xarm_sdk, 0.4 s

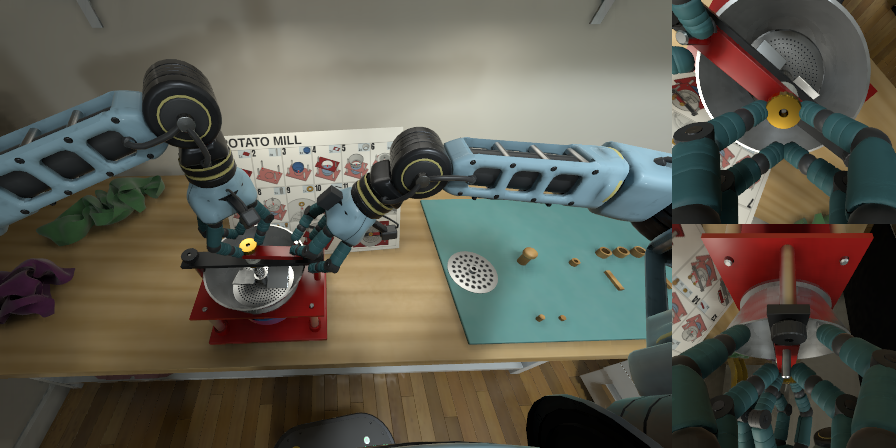R 393 -7 1056, 8 67 -74, -99 12 0, 50, tips 19 -33 131, 19 33 131, -19 13 131, -19 -13 131. L 417 96 1068, 0 0 -100, -54 84 0, 19, tips 19 17 130, 19 -18 131, -19 -6 127, -19 6 127. Base. Camera 131 -13 1411, 64 -11 -76, -16 -99 0
right.set_servo_cartesian([392.7, -6.9, 1056.1, 180.0, 42.3, -97.2])
right.set_gripper_position(381)
right.move_thumb(18.7, -33.4, 131.1)
right.move_index(18.6, 32.9, 130.8)
right.move_middle(-18.6, 13.3, 131.4)
right.move_ring(-18.6, -12.7, 131.3)
left.set_servo_cartesian([417.1, 96.0, 1068.2, 180.0, -0.1, -147.1])
left.set_gripper_position(146)
left.move_thumb(18.6, 17.3, 130.3)
left.move_index(18.6, -18.0, 130.6)
left.move_middle(-18.6, -5.7, 126.7)
left.move_ring(-18.6, 5.9, 126.7)
base.move(0.0, 0.0, 0.0)

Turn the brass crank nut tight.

right.set_servo_cartesian([392.4, -6.9, 1056.2, 180.0, 42.4, -97.2])
right.set_gripper_position(385)
right.move_index(18.6, 33.6, 130.7)
right.move_middle(-18.6, 12.3, 131.5)
right.move_ring(-18.6, -12.5, 131.3)
left.set_servo_cartesian([403.4, 103.3, 1070.2, 180.1, -0.3, -99.3])
left.set_gripper_position(219)
left.move_thumb(18.5, 23.2, 130.6)
left.move_index(18.6, -24.2, 131.0)
left.move_middle(-18.6, -11.4, 127.1)
left.move_ring(-18.6, 11.7, 127.1)
base.move(0.0, -0.1, 0.0)
